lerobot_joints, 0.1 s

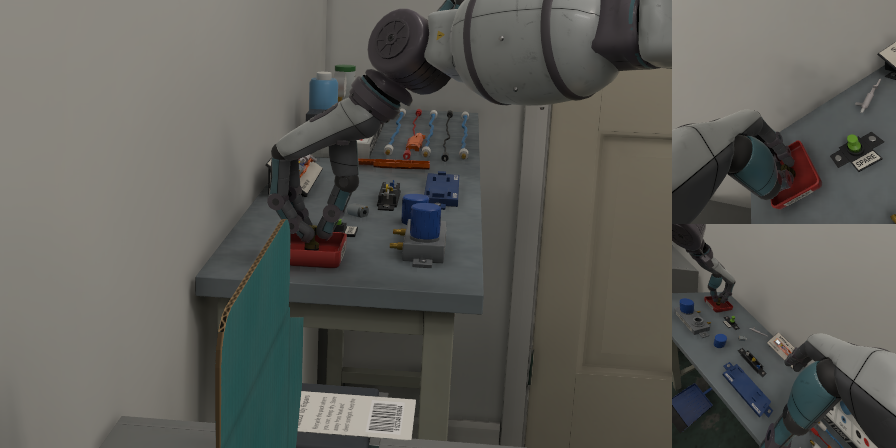R joints 112 69 -45 134 -105 98 -123, 593 -279 201, 0 0 -100, 100 0 0, 119, tips 21 -14 152, 30 130 154, 6 130 155. L joints 142 34 -110 88 78 -50 45, 913 87 43, 0 0 -100, -96 28 0, 2, tips 21 -44 152, 33 -68 155, 9 -65 154. Torso joints 283. Base. Camera 1140 1418 418, -18 -95 -27, -98 18 3
{"right_j1.pos": 112.2, "right_j2.pos": 68.7, "right_j3.pos": -45.1, "right_j4.pos": 133.6, "right_j5.pos": -104.6, "right_j6.pos": 98.4, "right_j7.pos": -123.1, "right_grip.pos": 100, "right_thumb_x.pos": 21.3, "right_thumb_y.pos": -13.6, "right_thumb_z.pos": 151.9, "right_index_x.pos": 30.0, "right_index_y.pos": 129.6, "right_index_z.pos": 153.6, "right_middle_x.pos": 5.7, "right_middle_y.pos": 130.3, "right_middle_z.pos": 154.5, "left_j1.pos": 141.6, "left_j2.pos": 33.9, "left_j3.pos": -110.3, "left_j4.pos": 87.6, "left_j5.pos": 77.6, "left_j6.pos": -50.5, "left_j7.pos": 45.2, "left_grip.pos": 2, "left_thumb_x.pos": 21.1, "left_thumb_y.pos": -44.2, "left_thumb_z.pos": 152.4, "left_index_x.pos": 33.5, "left_index_y.pos": -68.4, "left_index_z.pos": 154.9, "left_middle_x.pos": 9.3, "left_middle_y.pos": -65.0, "left_middle_z.pos": 154.0, "t1.pos": 282.5, "forward.pos": 0.0, "left.pos": 0.0, "turn_left.pos": 0.0}

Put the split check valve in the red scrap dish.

{"right_j1.pos": 112.2, "right_j2.pos": 68.7, "right_j3.pos": -45.1, "right_j4.pos": 133.6, "right_j5.pos": -104.7, "right_j6.pos": 98.4, "right_j7.pos": -123.1, "right_grip.pos": 100, "right_thumb_x.pos": 21.2, "right_thumb_y.pos": -13.5, "right_thumb_z.pos": 151.9, "right_index_x.pos": 30.0, "right_index_y.pos": 129.5, "right_index_z.pos": 153.6, "right_middle_x.pos": 5.7, "right_middle_y.pos": 130.2, "right_middle_z.pos": 154.5, "left_j1.pos": 141.5, "left_j2.pos": 33.9, "left_j3.pos": -110.3, "left_j4.pos": 87.6, "left_j5.pos": 77.6, "left_j6.pos": -50.5, "left_j7.pos": 45.2, "left_grip.pos": 0, "left_thumb_x.pos": 21.1, "left_thumb_y.pos": -46.2, "left_thumb_z.pos": 152.4, "left_index_x.pos": 33.5, "left_index_y.pos": -66.4, "left_index_z.pos": 154.9, "left_middle_x.pos": 9.3, "left_middle_y.pos": -64.0, "left_middle_z.pos": 154.0, "t1.pos": 282.5, "forward.pos": 0.0, "left.pos": 0.0, "turn_left.pos": 0.0}
